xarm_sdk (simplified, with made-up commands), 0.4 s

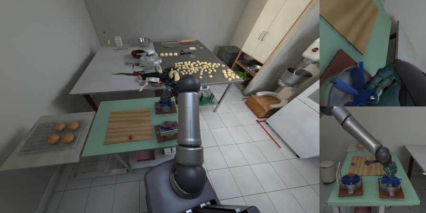R 678 -125 99, 31 -11 -94, 33 94 0, 19, tips 15 28 124, 21 62 125, 4 63 125, -13 57 121, -27 59 109. Base. Camera 19 130 810, 64 -19 -74, -29 -96 0
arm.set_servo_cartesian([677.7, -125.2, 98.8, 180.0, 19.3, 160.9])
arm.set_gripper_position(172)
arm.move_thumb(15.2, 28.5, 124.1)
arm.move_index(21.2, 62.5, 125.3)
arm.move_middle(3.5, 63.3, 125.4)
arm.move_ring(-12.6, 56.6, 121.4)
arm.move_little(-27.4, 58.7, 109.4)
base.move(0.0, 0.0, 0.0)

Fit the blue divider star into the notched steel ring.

arm.set_servo_cartesian([677.7, -125.3, 95.6, 180.0, 19.4, 160.9])
arm.set_gripper_position(43)
arm.move_thumb(16.0, 40.3, 121.2)
arm.move_index(20.7, 55.5, 123.3)
arm.move_middle(4.5, 58.4, 124.0)
arm.move_ring(-12.6, 56.1, 121.3)
arm.move_little(-27.5, 58.6, 109.4)
base.move(-0.1, 0.2, 0.0)
